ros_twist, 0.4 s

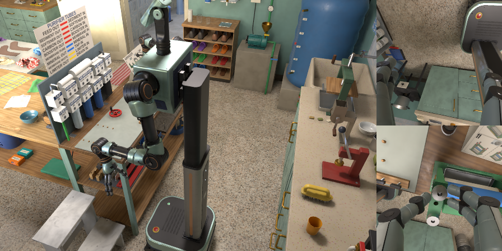R 482 -637 239, 0 0 -100, 34 -94 0, 24, tips 0 -21 146, 12 20 147, -12 20 147. L 223 311 77, -36 17 -92, -5 -99 -16, 126, tips 0 75 145, 12 -74 147, -12 -74 147. Base. Camera -485 1157 1293, 27 -74 -62, -94 -34 -1

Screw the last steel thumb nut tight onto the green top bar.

right_twist: {linear: {x: -0.004, y: -0.002, z: 0.002}, angular: {x: 0.01, y: 0.00, z: 2.14}}
right_gripper: {position: 0.020}
right_thumb: {thumb_x: 0.000, thumb_y: 0.010, thumb_z: 0.000}
right_index: {index_x: 0.000, index_y: -0.011, index_z: -0.001}
right_middle: {middle_x: 0.000, middle_y: -0.010, middle_z: -0.001}
left_twist: {linear: {x: 0.000, y: 0.000, z: 0.000}, angular: {x: 0.00, y: 0.00, z: 0.00}}
left_gripper: {position: 0.126}
left_thumb: {thumb_x: 0.000, thumb_y: 0.000, thumb_z: 0.000}
left_index: {index_x: 0.000, index_y: 0.000, index_z: 0.000}
left_middle: {middle_x: 0.000, middle_y: 0.000, middle_z: 0.000}
cmd_vel: {linear: {x: 0.000, y: 0.000}, angular: {z: 0.000}}
